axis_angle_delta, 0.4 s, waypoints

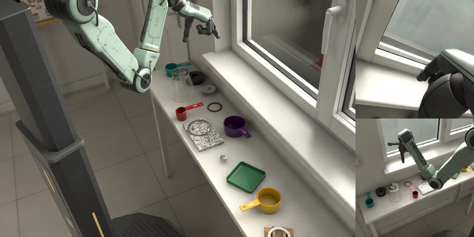R 592 29 352, 5 0 -100, 73 -68 3, 80, tips 20 -13 147, 20 120 150, 8 52 89, -13 48 80. Base. Camera -340 -990 1064, 46 62 -63, 74 -66 -11

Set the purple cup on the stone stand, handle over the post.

position: -0.3 0.0 0.1; rotation: 0.05 -0.99 -0.13 0.2; gripper: 8.0; thumb: 0.0 0.0 0.0; index: 0.0 0.5 -0.2; middle: 0.0 0.0 0.0; ring: 0.0 -0.1 0.1
base: -7.2 0.0 0.1
